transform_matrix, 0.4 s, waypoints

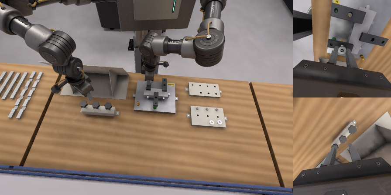R 430 -361 226, 0 0 -100, -71 -71 0, 40. L 299 -43 118, 0 0 -100, 98 -18 0, 25. Base. Camera 811 -139 857, -47 8 -88, 11 99 3
right matrix: 0.709 -0.705 0.004 0.430 -0.705 -0.709 -0.003 -0.361 0.005 -0.001 -1.000 0.226; gripper: 0.040
left matrix: 0.184 0.983 0.001 0.299 0.983 -0.184 -0.002 -0.043 -0.002 0.001 -1.000 0.118; gripper: 0.025
base: 0.000 0.000 0.000

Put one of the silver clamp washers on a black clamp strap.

right matrix: 0.709 -0.705 0.004 0.430 -0.705 -0.709 -0.004 -0.360 0.006 0.000 -1.000 0.226
left matrix: 0.184 0.983 -0.001 0.298 0.983 -0.184 -0.005 -0.044 -0.005 0.000 -1.000 0.117; gripper: 0.000
